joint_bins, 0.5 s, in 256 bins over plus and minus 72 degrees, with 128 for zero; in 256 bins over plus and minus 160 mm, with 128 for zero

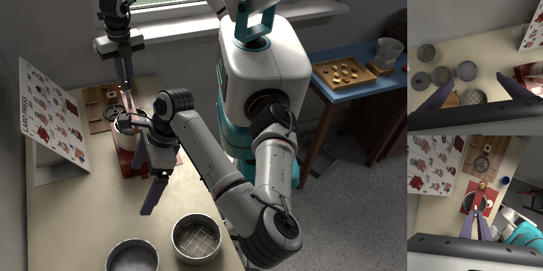R joints 137 18 -122 95 -46 76 122, 430 -79 325, 0 0 -100, -89 -45 0, 13. L joints 117 76 -89 136 -85 98 71, 369 309 312, 34 7 -94, 21 -98 0, 128. Torso joints 375. Base. Camera 284 798 997, -8 -69 -72, -100 8 4

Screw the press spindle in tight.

135 124 119 128 137 122 164 50 128 128 128 128 128 128 128 255 128 128 128 128
